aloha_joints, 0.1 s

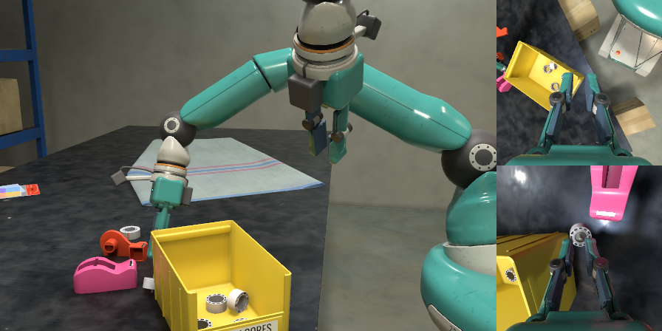R joints 31 42 71 8 50 -29, 582 -443 74, 30 27 -92, -12 -94 -31, 16. L joints -31 42 62 15 90 55, 441 -98 323, -34 -42 -84, -42 87 -26, 16. Torso joints 528. Camera 791 421 444, -41 -88 -23, -91 42 0
[-0.545, 0.739, 1.080, 0.270, 1.571, 0.951, 0.17, 0.547, 0.740, 1.235, 0.134, 0.876, -0.504, 0.17, 0.528]

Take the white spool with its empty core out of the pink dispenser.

[-0.545, 0.739, 1.080, 0.270, 1.571, 0.951, 0.17, 0.551, 0.751, 1.240, 0.139, 0.863, -0.510, 0.17, 0.528]
